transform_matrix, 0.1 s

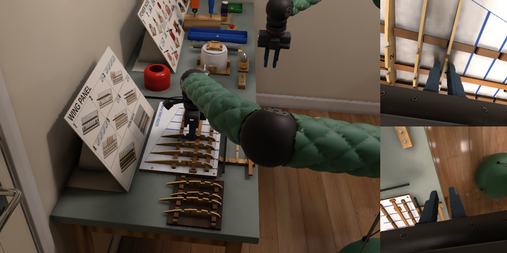R 658 -259 168, 0 1 -100, -98 -21 0, 21. L 850 60 19, 0 0 -100, 20 -98 0, 14. Camera 535 1076 878, 24 -75 -61, -95 -32 2
right matrix: 0.205 -0.979 0.001 0.658 -0.979 -0.205 0.008 -0.259 -0.008 -0.003 -1.000 0.168; gripper: 0.021
left matrix: 0.979 0.205 0.000 0.850 0.205 -0.979 -0.001 0.060 0.000 0.001 -1.000 0.019; gripper: 0.014

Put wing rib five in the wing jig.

right matrix: 0.206 -0.979 0.001 0.658 -0.979 -0.206 0.009 -0.259 -0.008 -0.003 -1.000 0.168
left matrix: 0.979 0.204 0.001 0.850 0.204 -0.979 -0.002 0.060 0.001 0.002 -1.000 0.031
